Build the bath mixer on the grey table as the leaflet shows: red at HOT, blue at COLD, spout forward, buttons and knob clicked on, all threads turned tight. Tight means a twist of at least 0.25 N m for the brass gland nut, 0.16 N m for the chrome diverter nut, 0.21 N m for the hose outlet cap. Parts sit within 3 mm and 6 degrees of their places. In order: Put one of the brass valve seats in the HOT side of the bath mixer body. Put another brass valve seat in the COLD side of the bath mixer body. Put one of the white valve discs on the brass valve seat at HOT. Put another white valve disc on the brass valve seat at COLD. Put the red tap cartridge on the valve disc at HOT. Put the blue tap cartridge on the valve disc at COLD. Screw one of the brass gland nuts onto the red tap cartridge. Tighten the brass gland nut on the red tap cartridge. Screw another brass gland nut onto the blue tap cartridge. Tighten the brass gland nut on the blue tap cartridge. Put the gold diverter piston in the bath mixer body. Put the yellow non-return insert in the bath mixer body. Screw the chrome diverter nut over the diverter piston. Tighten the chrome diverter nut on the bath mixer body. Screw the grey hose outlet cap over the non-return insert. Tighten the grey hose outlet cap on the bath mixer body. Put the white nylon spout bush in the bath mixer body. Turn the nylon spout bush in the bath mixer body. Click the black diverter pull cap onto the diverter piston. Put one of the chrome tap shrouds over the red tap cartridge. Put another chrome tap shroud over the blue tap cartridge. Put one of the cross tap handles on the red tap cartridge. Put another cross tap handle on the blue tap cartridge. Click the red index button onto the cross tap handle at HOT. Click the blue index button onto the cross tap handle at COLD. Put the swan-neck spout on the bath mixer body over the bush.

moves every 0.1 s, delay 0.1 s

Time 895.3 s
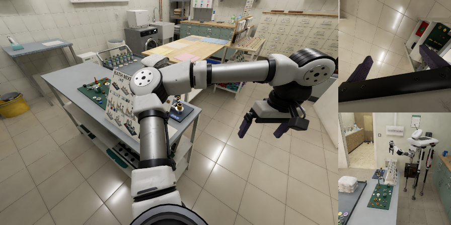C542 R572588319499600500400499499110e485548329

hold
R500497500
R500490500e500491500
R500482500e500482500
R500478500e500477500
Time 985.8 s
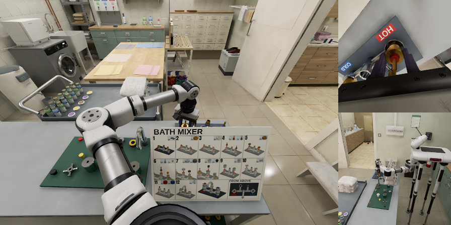C542 R518632366499600499414499552039e444574317

R499500500500516500500
hold
hold
R499500500500500500510
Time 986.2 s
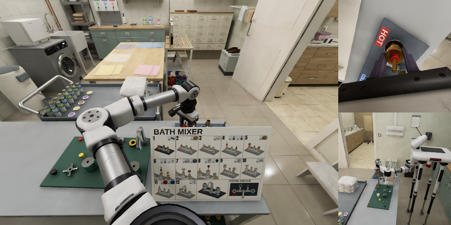C542 R519632366499600499434499575039e444574317

hold
hold
hold
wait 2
R500500500500497500500
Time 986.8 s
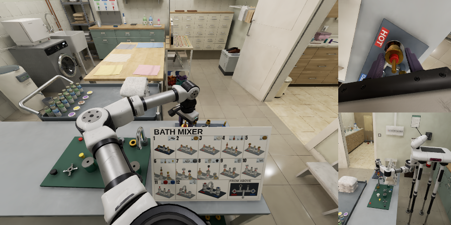C542 R518632366498600499434499575049e444574317

R501500500500485500500
R501500500500470500500
R501500500500455500500
R500500500500444500500e500500500
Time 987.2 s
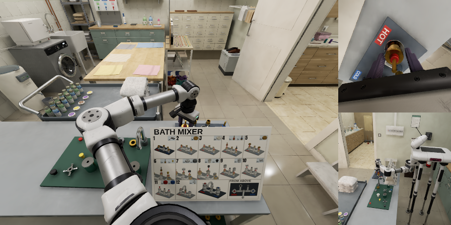C542 R519632366499600499420499560049e444574317

R500500500500439500500
R500500500500437500500
R500500500500437501500
R500499500500437501500
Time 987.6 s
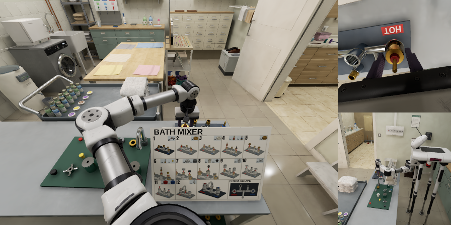C542 R519632366499600499402499483049e444573317

R500499500501438500500
R500500500501438500500
R500500500500437500500e499498499
R500500500500437500500
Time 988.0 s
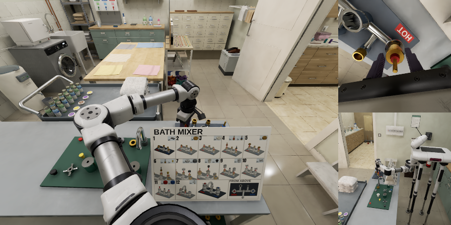C542 R519632366499600500450499413049e444570317

R500500500500437500500
R500500500500438501500
R500500500500438501500
R500500500500437500500
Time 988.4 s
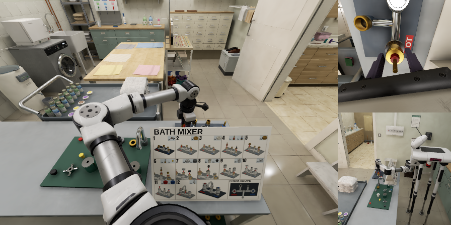C542 R518632366499600499535500406049e444568317

R500500500501437500500
R500500500500437500500
R501500500500438501500e501496500
R500500501500438501500
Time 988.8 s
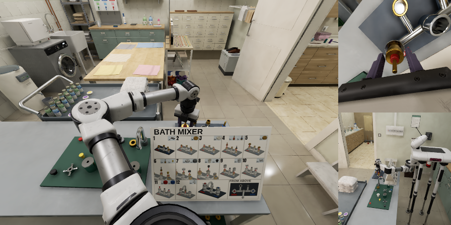C542 R519632366499600499595501468049e445565316

R500500500500437501500
R500499500501437500500
R501500500501437500500
R500500500500438500500
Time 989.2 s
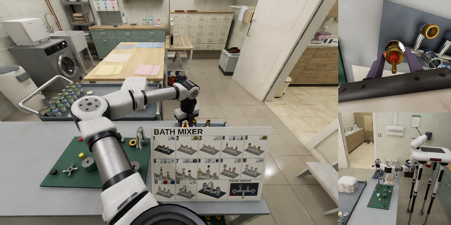C542 R519632366499600499585501552049e445562316

R500500500500438500500
R500500500500439501500
R500500500500447501500
R500500500500458500500
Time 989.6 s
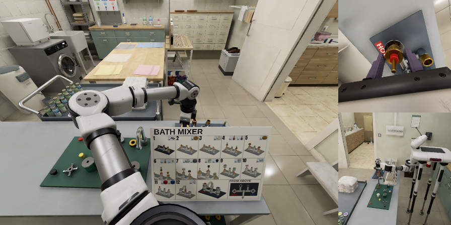C542 R519632366499600499516501599049e447557316

R500500500500476500500
R500500500500491500500
hold
hold
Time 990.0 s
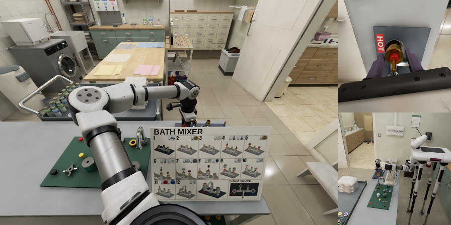C542 R519632366499600499476501597049e448555315

R500500500500500500485
hold
hold
hold
hold
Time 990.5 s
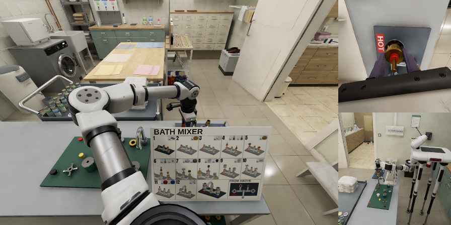C542 R519632366499600499476501597039e448555315

hold
R500500501500508500492
R499500500500522500500e497509501
R499500500500538500500
R499500501500552500500
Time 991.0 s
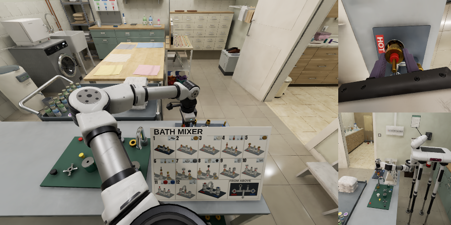C542 R519632366499600499489501599039e447556316

R499500501500560499500
R499500501499563499500
R499500501500563499500
R499500501500563500500
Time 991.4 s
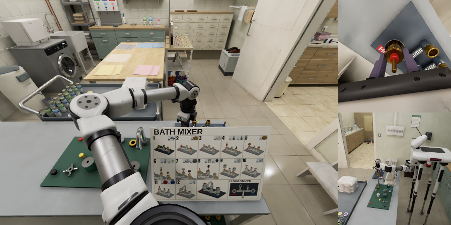C542 R519632365499600499562502578039e446561316

R499500501500563500500
R499500502500563499500
R500500502500563499500
R500500502500563499500
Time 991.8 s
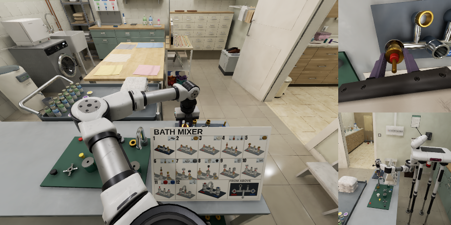C542 R518632365499600499600501502039e445564316

R500500502500563499500
R500500502500563499500
R500500501500563499500
R500500501499563499500
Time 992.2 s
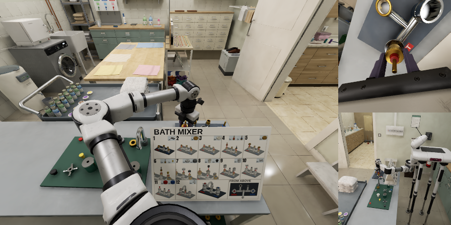C542 R518632366498600499566501425039e445567317

R501500501499563499500
R501500501499563499500
R501500501499563499500
R501500500499563499500
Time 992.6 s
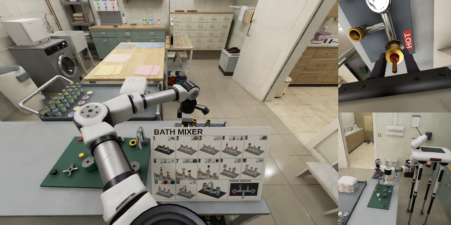C542 R518632366498600500484499401039e444569317

R500500500499563499500e500510501
R500500500499563499500
R500500500499563500504
R500500500500563500500
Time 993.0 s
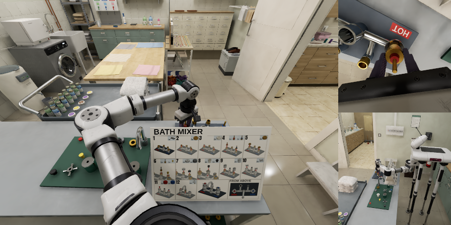C542 R518632366499600499414499449039e444572317

R500500500500563499500
R500500500500563499500
R500500500499558499500
R500500500499548500500
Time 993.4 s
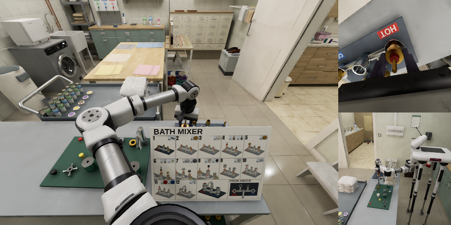C542 R518632366499600499406499534039e444574317

R499500500500533500500
R499500500500516499500
hold
hold
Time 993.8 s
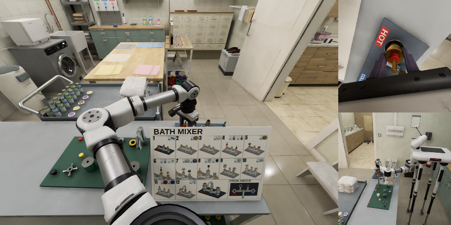C542 R519632366499600499434500575039e444574317

R499500500500500500510
R499500500500500500509
hold
hold
R500500500500497500500
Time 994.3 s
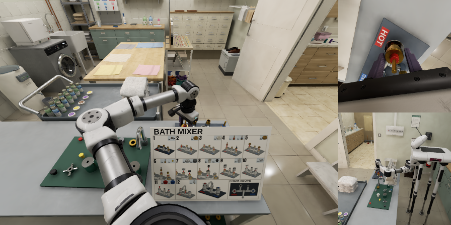C542 R518632366499600499434500575048e444575317

R501500500500485500500
R501500500500470500500
R500499500500454501500
R500500500500443501500
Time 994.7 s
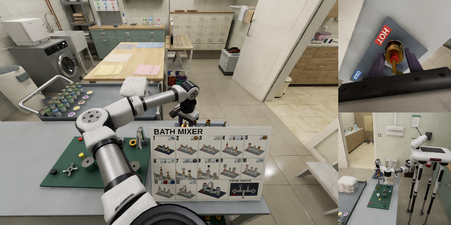C542 R519632366499600499420500560048e444574317

R500500500500438500500e500499500
R500500500500437500500
R500500500500437500500
R500500500500437501500
